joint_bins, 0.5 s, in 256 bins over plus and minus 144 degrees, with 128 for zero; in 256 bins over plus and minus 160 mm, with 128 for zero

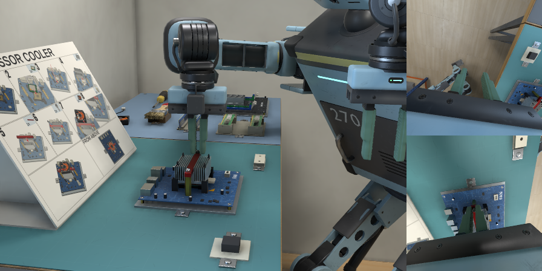R joints 128 15 -82 87 93 -99 -165, 531 -26 75, 0 1 -100, -84 54 1, 8. L joints 144 68 -84 123 111 -106 113, 400 314 148, -1 0 -100, 81 -59 0, 34. Torso joints 291. Base. Camera 912 748 348, -43 -86 -28, -89 45 1

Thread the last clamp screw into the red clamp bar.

129 128 127 128 129 128 178 0 128 128 128 128 128 128 128 79 127 128 128 128
